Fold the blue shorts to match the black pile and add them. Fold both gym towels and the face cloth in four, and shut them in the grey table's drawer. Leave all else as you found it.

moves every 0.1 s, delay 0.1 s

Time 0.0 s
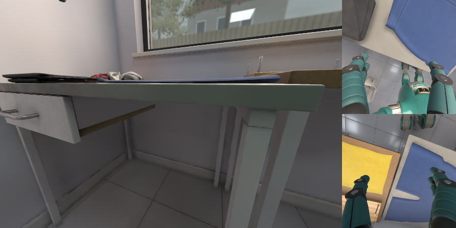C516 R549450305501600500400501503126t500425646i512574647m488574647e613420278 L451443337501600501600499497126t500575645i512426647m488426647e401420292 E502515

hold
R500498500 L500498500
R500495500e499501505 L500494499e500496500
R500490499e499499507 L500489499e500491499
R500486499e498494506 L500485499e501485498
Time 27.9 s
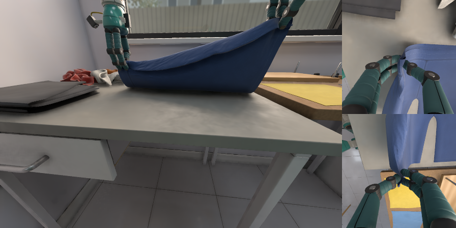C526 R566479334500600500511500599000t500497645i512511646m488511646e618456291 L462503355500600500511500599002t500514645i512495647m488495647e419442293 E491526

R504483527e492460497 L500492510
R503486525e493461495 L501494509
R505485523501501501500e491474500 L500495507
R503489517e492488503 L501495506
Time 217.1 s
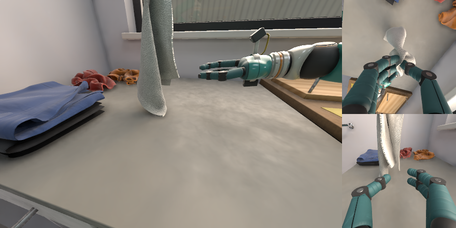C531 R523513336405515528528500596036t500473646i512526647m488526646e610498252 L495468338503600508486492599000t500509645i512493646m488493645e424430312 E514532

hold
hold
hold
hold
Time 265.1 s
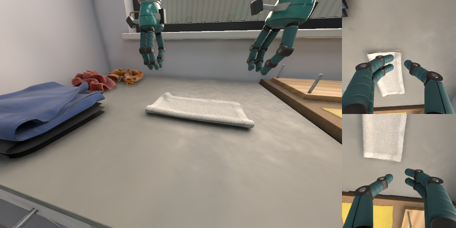C531 R560509334490599503505498600030t500476646i512523646m488523647e598427269 L489509355506600499541499591023t500520645i512481647m488481646e422454315 E514532

R483500498501488499500 L492495498503505499500
R480501498501485499500 L490494498504507499500
R478502497501483498500m500501500 L490493497505508499500
R477504497501482498500e487498507 L490492497505508499500
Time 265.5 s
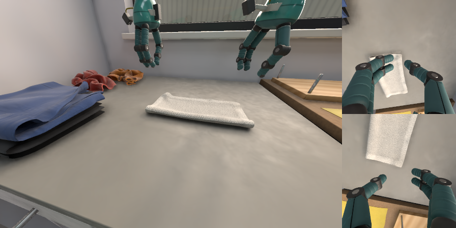C531 R554509333491600502488497599055t500464645i512535646m488536647e595427271 L486507354508600502548494587023t500520645i512481647m488481646e417453314 E514532

R477504497501482498500 L490492496505508499500
R478504497501481499500 L490492495506508499500
R479506497501481499500 L491493494506508499500
R480506497501482498500 L492492494505508499500
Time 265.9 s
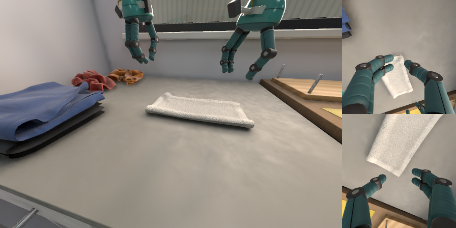C531 R544511332493600501461496592055t500463646i512535646m488536647e590427274 L481503353510599510558486580023t500520645i512481647m488481646e409451311 E514532

R479506497501482498500 L492492494505508499500
R480506497501482499500 L492492494506508499500
R481506497501482499500 L493492493506507499500
R482506497501481499500e489502505 L494492493505507499500
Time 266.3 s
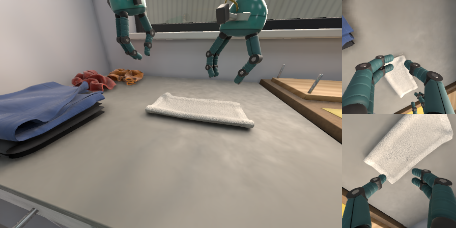C531 R535514331495600501438496578055t500463646i512535646m488536647e585430277 L478500350513598517567479571023t500520645i512481647m488481646e403449308 E514532

R483506496500481499500 L495492493504506499500
R484505497500482499500 L495492493503505499500
R485507497500482499500 L496493493503505499500
R485507497501482499500 L496493493504505498500
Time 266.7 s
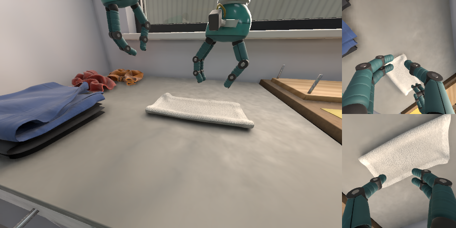C531 R528517329496600500418497558055t500463646i512535646m488536647e580432280 L475496347516596522573473563023t500520645i512481647m488481646e397447304 E514532

R485508497501482499500 L495493492505506498500
R486512497500482499500e488507506 L494492489506508498500
R487517497500484499500 L495493487507509498500
R492522498500490499500 L495496487508510498500
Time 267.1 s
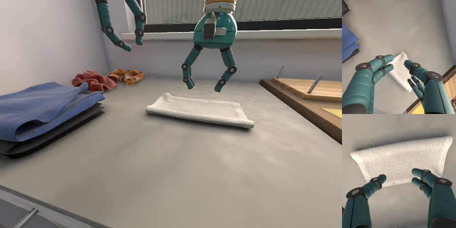C531 R522520328497600500406498533055t500463646i512535646m488536647e576435282 L473493344521594528577466554023t500520645i512481647m488481646e391446300 E514532

R497524500 L496498488508510498500
R500522500500499500500 L498500491506508498500
R500517500 L499501494504506498500
R500510500 L499500497502503499500
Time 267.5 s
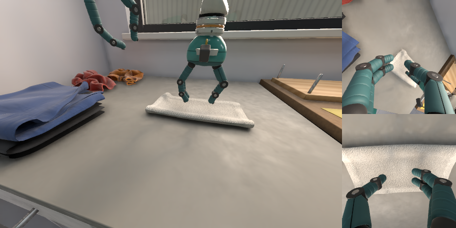C531 R519530328498600500403498524055t500463646i512535646m488536647e574441284 L472492339528589535583459539023t500520645i512481647m488481646e385444294 E514532

hold
hold
hold
R500501500
R499504501
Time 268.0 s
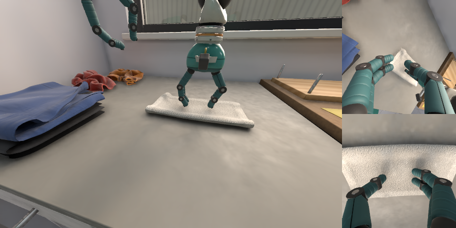C531 R519532328498600500403498524055t500463646i512535646m488536647e573442284 L472492338530589535583458536023t500520645i512481647m488481646e383444293 E514532

R498506501
R497507501
R498506501
R499505501
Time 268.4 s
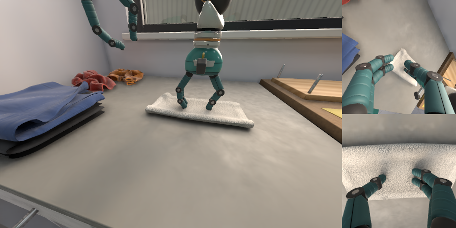C531 R518535328498600500403498524055t500463646i512535646m488536647e572444285 L472492338530589535583458536023t500520645i512481647m488481646e383444293 E514532

R499504500
Ri500501500
R500503500
Ri500502501
Rm500501500
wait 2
Rt500505500i500495500m500495500
hold
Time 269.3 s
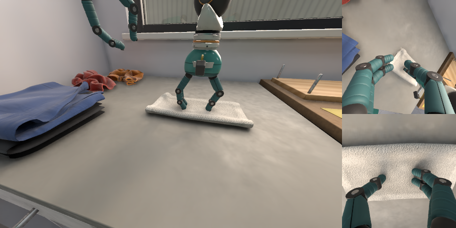C531 R518535328498600500403498524056t500463645i512535647m488535646e572444285 L472492338530589535583458536023t500520645i512481647m488481646e383444293 E514532

Ri500495500
Rt500505500i500495500m500495500
Rt500505500i500495500m500495500
Rt500505500i500495500m500495500
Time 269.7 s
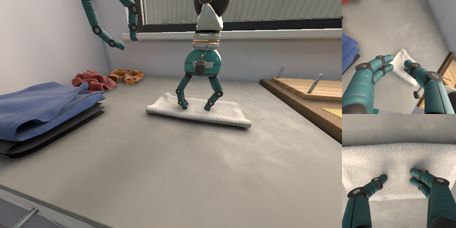C531 R518535328498600500403498524047t500467645i512531647m488531647e572444285 L472492338530589535583458536023t500520645i512481647m488481646e383444293 E514532

Rt500505500i500495500m500495500
Rt500505500i500495500m500495500
Rt500505500i500495500m500495500
Rt500505500i500495500m500495500
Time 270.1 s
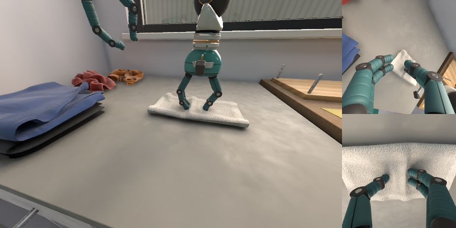C531 R518535328498600500403498524038t500471646i512526647m488527646e572444285 L472492338530589535583458536023t500520645i512481647m488481646e383444293 E514532

Rt500505500i500495500m500495500
Rt500505500i500495500m500495500
Rt500505500i500495500m500495500
Rt500505500i500495500m500495500
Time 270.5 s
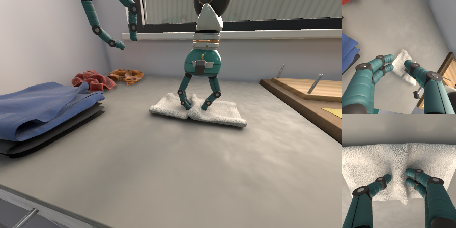C531 R518535328498600500403498524029t500476645i512521647m488522646e572444285 L472492338530589535583458536023t500520645i512481647m488481646e383444293 E514532

Rt500505500i500495500m500495500
Rt500505500i500495500m500495500
Rt500505500i500495500m500495500
Rt500505500i500495500m500495500
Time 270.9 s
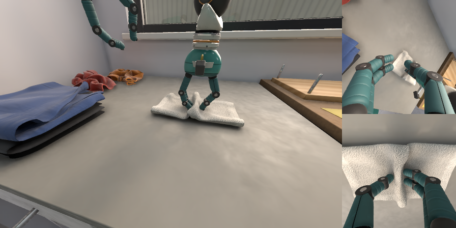C531 R518535328498600500403498524019t500481645i512516647m488517646e572444285 L472492338530589535583458536023t500520645i512481647m488481646e383444293 E514532

Rt500505500i500495500m500495500
Rt500505500i500495500m500495500
Rt500505500i500495500m500495500
Rt500501500i500495500m500495500
Ri500494500m500494500
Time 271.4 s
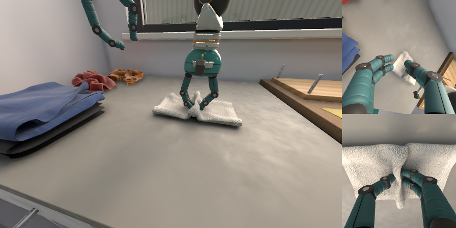C531 R518535328498600500403498524011t500484646i512512647m488513647e572444285 L472492338530589535583458536023t500520645i512481647m488481646e383444293 E514532

Ri500493499m500493499
R501503500i500493499m500493499
Ri500493499m500492499
Ri500498499
Rt500504499i500497499m500497499
Rt500516493i500488494m500488494
Rt500527486i500479489m500479488
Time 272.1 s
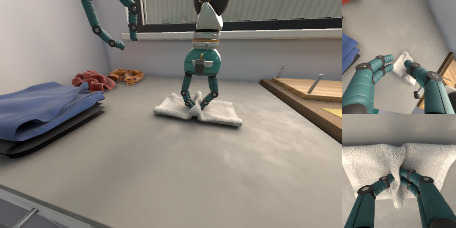C531 R518535328498600500403498524009t500482647i512508648m488508648e572444285 L472492338530589535583458536023t500520645i512481647m488481646e383444293 E514532

Rt500534480i500473485m500473485
hold
R501503499m500475486
Rm500476486
R501504500
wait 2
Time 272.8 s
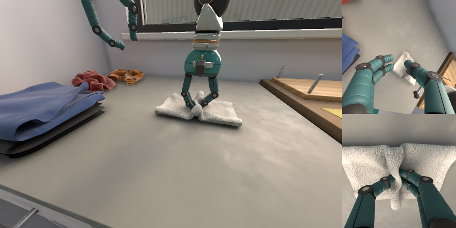C531 R518535328498600500403498524003t500485645i512505646m488506646e572445285 L472492338530589535583458536023t500520645i512481647m488481646e383444293 E514532

hold
R501503499
hold
hold
hold
hold
hold
hold
R501504500
hold
hold
hold
R501503499
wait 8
R501499500
R500494500
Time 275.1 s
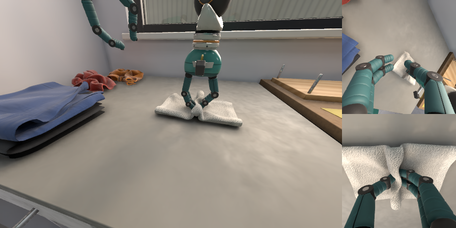C531 R518535328498600500403498524003t500485645i512505646m488506646e572445285 L472492338530589535583458536023t500520645i512481647m488481646e383444293 E514532

R500486499
R500480499
R500474500
R500470500e502481495
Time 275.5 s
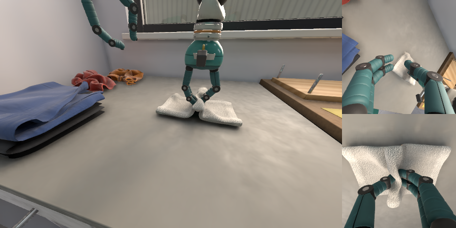C531 R518530328498600500403498524003t500485645i512505646m488506646e573442284 L472492338530589535583458536023t500520645i512481647m488481646e383444293 E514532

R500468500
R501469499
R503470497
R505469496
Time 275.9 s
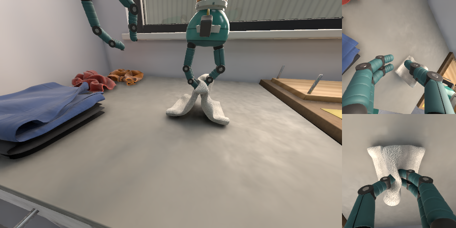C531 R518517328498600500403498524003t500485645i512505646m488506646e574435282 L472492338530589535583458536023t500520645i512481647m488481646e383444293 E514532

R507470495e508481491
R508470494
R510471493
R510472493
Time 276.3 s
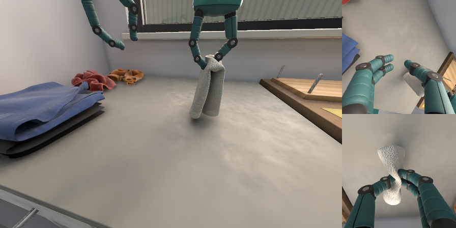C531 R521503326498600500403498524003t500485645i512505646m488506646e578427279 L472492338530589535583458536023t500520645i512481647m488481646e383444293 E514532

R510476493
R509480494
R507485495
R505490496e504492494
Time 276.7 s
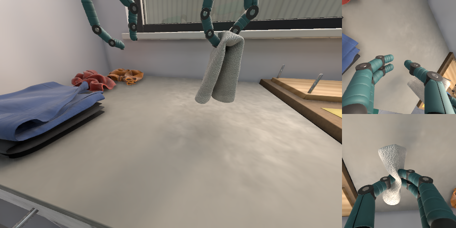C531 R525492323498600500403498524003t500485645i512505646m488506646e583421275 L472491338530589535583458536023t500520645i512481647m488481646e383444293 E514532

R502494498
R501498500
hold
hold
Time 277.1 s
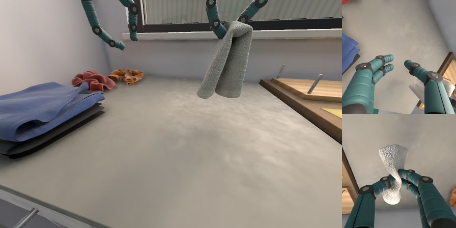C531 R527490322498600500403498524003t500485645i512505646m488506646e584419273 L472492338530589535583458536023t500520645i512481647m488481646e383444293 E514532

hold
hold
hold
hold
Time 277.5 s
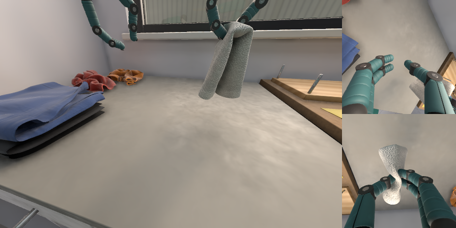C531 R527490322498600500403498524003t500485645i512505646m488506646e584420273 L472492338530589535583458536023t500520645i512481647m488481646e383444293 E514532

hold
hold
hold
hold
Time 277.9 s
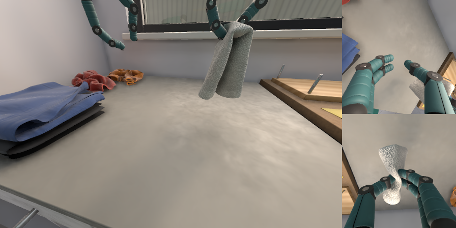C531 R527490322498600500403498524003t500485645i512505646m488506646e584420273 L472492338530589535583458536023t500520645i512481647m488481646e383444293 E514532

hold
R501500500 B500500501
B500500502
R502500500 B499500503
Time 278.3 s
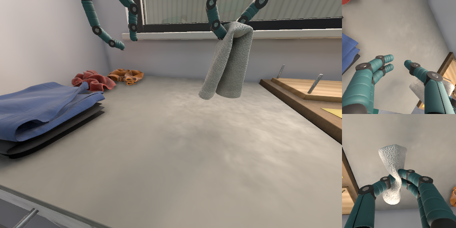C531 R527490322498600500403498524003t500485645i512505646m488506646e584420273 L472492338530589535583458536023t500520645i512481647m488481646e383444293 E514532

R503500500500501500500 B499499504
R504500500 B499499505
R505500500501501500500 B499499505
R505500500500502500500 B499499506
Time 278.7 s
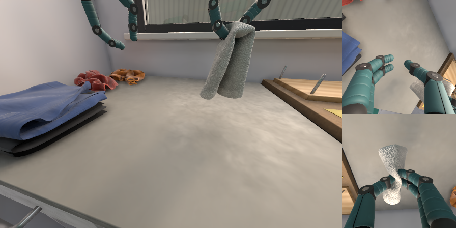C531 R529492320498600500403498525003t500485645i512505646m488506646e586422271 L473494336530589536583458536023t500520645i512481647m488481646e385446290 E514532

R505499500 B498499508
R506500500500501500500 B498499509
R507500499500502500500 B498499509
R508500499500502500500 B498499510
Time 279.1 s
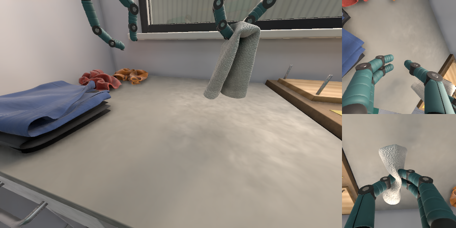C531 R531492320498600500404498527003t500485645i512505646m488506646e587422270 L472494336530589536583458536023t500520645i512481647m488481646e384446289 E514532

R509500500500502500500 B498499511
R509500500500503500500 B497498513
R510500499500503500500 B497498513
R511500499500503500500 B497498514
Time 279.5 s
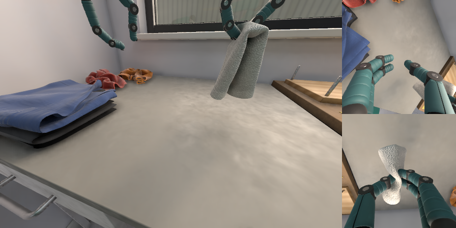C531 R535492320498600500405498530003t500485645i512505646m488506646e590422269 L472494336530589536583458536023t500520645i512481647m488481646e384446289 E514532

R511500499500503500500 B497498515
R511500499500503500500 B497498516
R512499499500503500500e506496494 B497498516
R513500498500503500500 B496498517
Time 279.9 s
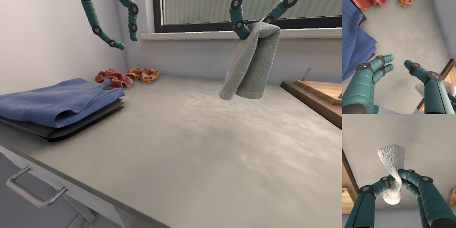C531 R533496320498600500406498535003t500485645i512505646m488506646e587426267 L466497336530589535583458536023t500520645i512481647m488481646e378450290 E514532

R513500498500503500500 B496498518
R513500498500504499500 B496498518
R514500498500504499500 B496497519
R515500498500504500500 B496497520
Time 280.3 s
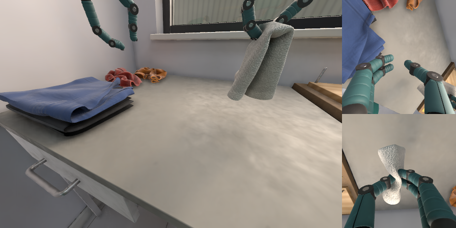C532 R550495318498600501408498539003t500485645i512505646m488506646e602424264 L477497335530589536583458536023t500520645i512481647m488481646e389449289 E514532

R516500497500504500500 B496497521
R516500497500504500500 B495497521
R515500496500504500500 B495497521
R515500496500504500500 B495497522
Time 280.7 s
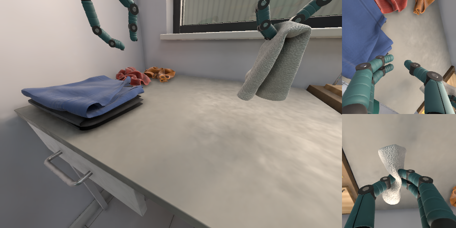C531 R550494318499600501410498544003t500485645i512505646m488506646e600424261 L471496336530589536583458537023t500520645i512481647m488481646e383448289 E514532

R516500496500504500500 B496497523
R517500496500505500500e509498490 B496497523
R517500495500505500500e509497489 B495497523
R516499494500504500500 B495497524
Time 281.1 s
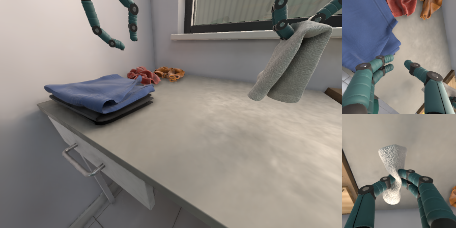C531 R557494317498600501413498549003t500485645i512505646m488506646e605423259 L470495336529589536582458538023t500520645i512481647m488481646e383448287 E514532

R517499494500505500500 B495497524
R517500494500505500500 B495497524
R518501494499505500500 B494497525
R517500493500505500500 B494497525
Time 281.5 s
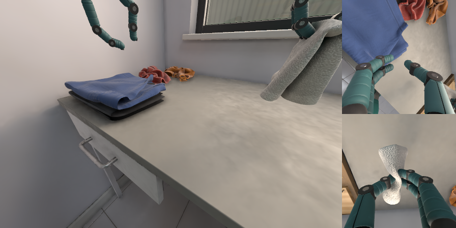C532 R562493315498600501417498556003t500485645i512505646m488506646e607422255 L468494337530589536583458537023t500520645i512481647m488481646e380447290 E514532

R517499493500505500500 B495497525
R517500492500505500500 B495496525
R517501493500505500500 B495496526
R517500492500505500500e507497487 B495497526
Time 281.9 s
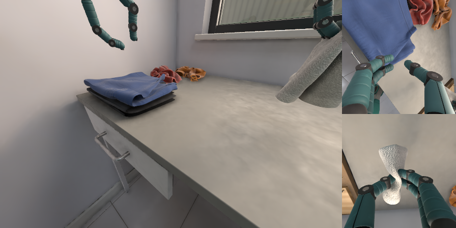C531 R568495310498600501422498563003t500485645i512505646m488506646e609426247 L467497336530589535583457536023t500520645i512481647m488481646e379450290 E514532

R517499491500505500500e507498487 B495497525
R516499491500505500500 B494497525
R517501491500505500500 B494496525
R517500491500505499500 B495496525
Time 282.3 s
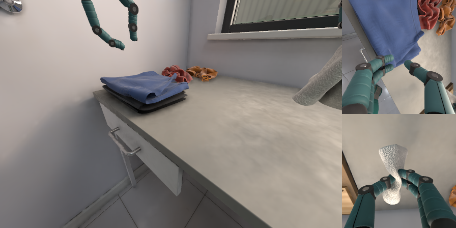C531 R580494308498600501427498568003t500485645i512505646m488506646e619425243 L472496337530589536583458537023t500520645i512481647m488481646e384448290 E514532

R516500490499505499500 B495497525
R515500490499504500500 B495497525
R514500490500504500500 B495497525
R515500489500505500500 B495497525
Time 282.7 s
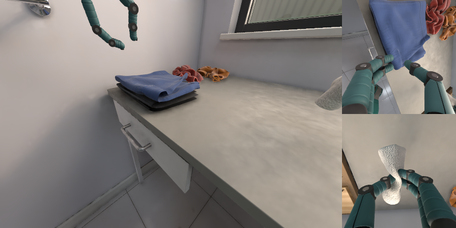C531 R587496308499600501432499573003t500485645i512505646m488506646e622428242 L471498341530589536583458537023t500520645i512481647m488481646e383450294 E514532

R516500489500505500500 B495497525
R515500490500505500500 B495496524
R514500490500505500500 B495496523
R514500489500504500500 B495497523
